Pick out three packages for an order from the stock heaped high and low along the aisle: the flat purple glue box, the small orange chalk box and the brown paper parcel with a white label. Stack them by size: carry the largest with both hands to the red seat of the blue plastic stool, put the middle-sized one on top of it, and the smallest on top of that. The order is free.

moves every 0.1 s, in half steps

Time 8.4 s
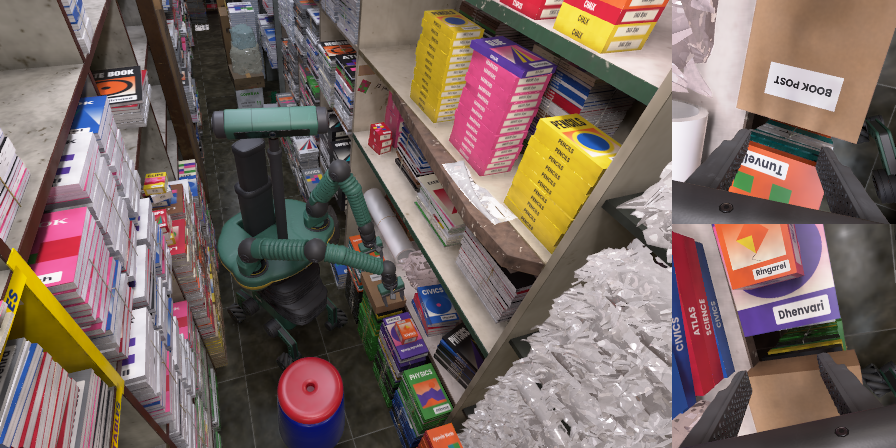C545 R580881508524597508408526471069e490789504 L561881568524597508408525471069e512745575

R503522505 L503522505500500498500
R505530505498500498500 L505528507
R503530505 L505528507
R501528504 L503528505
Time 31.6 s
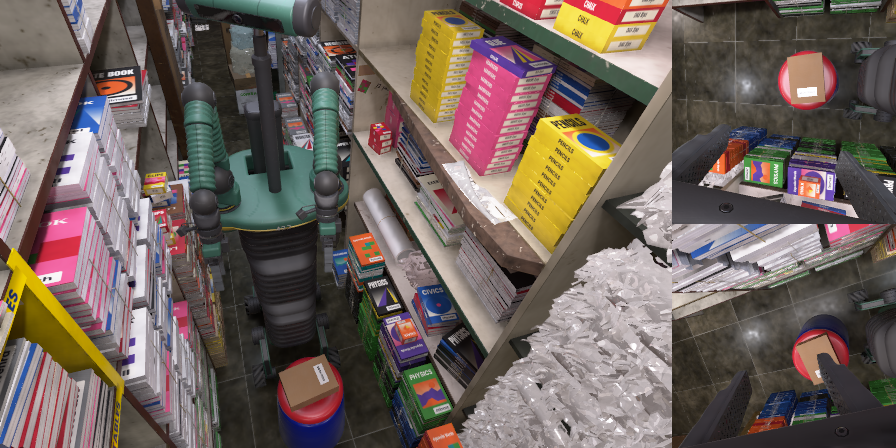C545 R421745431505597474480526594069e407638514 L502745455502597474491526596108e497638539

hold
hold
R499492503 L501494502
R499482503e500486500 L502484504e500486500
R499468503e499470498 L502468504e502470499
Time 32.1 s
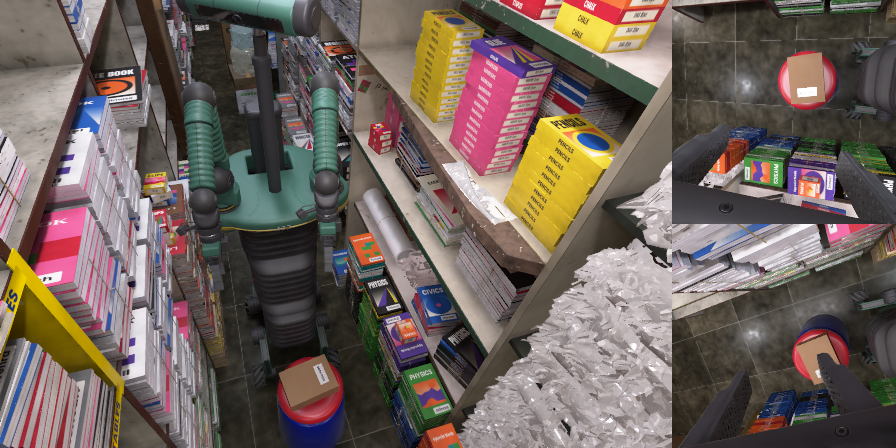C545 R421744431505596474480526594069e407637515 L502744455502597474491526596108e497637539

R501456502e499458498 L499454503e500458500
R502446504e502456504 L499446503e495456504
R499442503e501456506 L501442502e493456505
R500450504e501458502 L502448504e497458503
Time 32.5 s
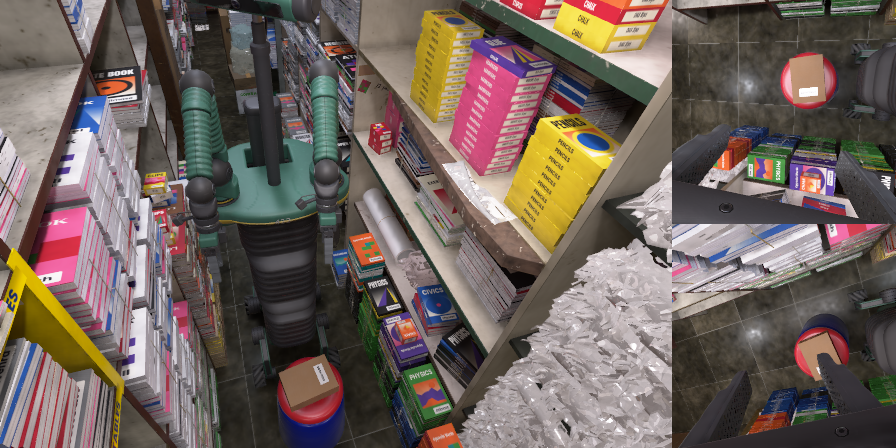C545 R421735431505596474480526594069e407628516 L502735455502596474491526596108e496628540

R500456504e500458500 L500456504e502458499
R499456503e499458498 L499458503e504458498
R501456502e499458498 L501458502e503458497
R501456502e499458498 L501456502e501458497
